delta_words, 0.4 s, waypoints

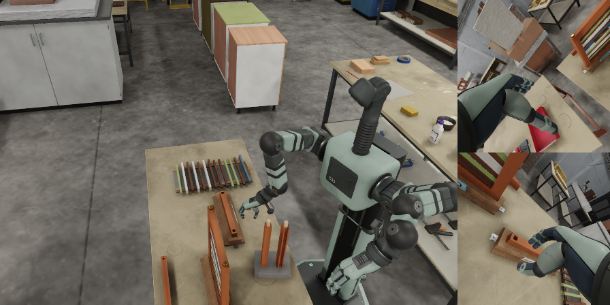R 115 1268 1168, 0 100 0, -99 0 14, 42, tips 13 11 104, 20 66 105, 5 66 105, -9 34 55. L 325 846 553, 1 100 0, 97 -1 23, 81, tips 13 10 103, 18 -89 104, 3 -89 105, -11 -90 102. Base. Camera 1422, 1 61 79, 100 -2 0

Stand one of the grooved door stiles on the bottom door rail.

R right 35 up 111 near 86 tipaway 0 open 1t500499500i500500500r500500500 L right 0
